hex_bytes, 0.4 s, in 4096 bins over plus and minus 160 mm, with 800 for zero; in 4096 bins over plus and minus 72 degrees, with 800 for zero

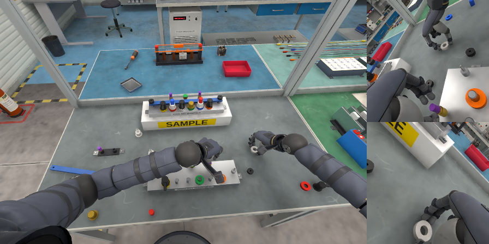R 328 679 392, 0 100 0, -25 0 97, 31, tips 15 22 125, 24 68 126, 7 68 126, -10 40 66, -22 40 59. L 106 613 303, 5 100 7, -71 8 -70, 22, tips 15 -28 124, 24 -65 125, 6 -65 125, -10 -41 59, -22 -41 53. Base. Camera 694, 0 78 63, 100 0 0

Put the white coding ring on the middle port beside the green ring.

8457E86DB800800800DBC8008787DF7F87B77E77F47D07E88018017E680B7FF7E95469E16B07F67FB771BDF8008008008008108018008008008027FD83980581182F800800800
